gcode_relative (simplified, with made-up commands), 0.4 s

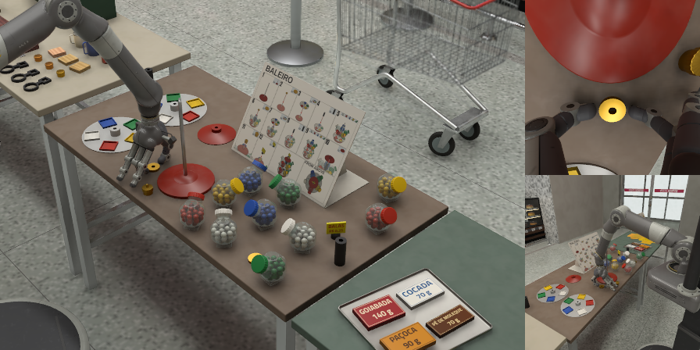R 622 116 6, -4 -2 -100, -86 -50 5, 49, tips 0 -37 159, 30 122 159, 0 35 162, -30 122 159. Base. Camera 165 -2018 1493, 30 76 -58, 93 -38 -1

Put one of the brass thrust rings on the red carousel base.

G91 G1 X0.1 Y-0.1 Z-1.9 A0.0 B0.0 C0.0 S40.5
M100 (thumb) 0.0 5.3 -2.5
M100 (index) 0.0 -1.3 0.5
M100 (middle) 0.0 -5.3 -2.1
M100 (ring) 0.0 -1.3 0.5
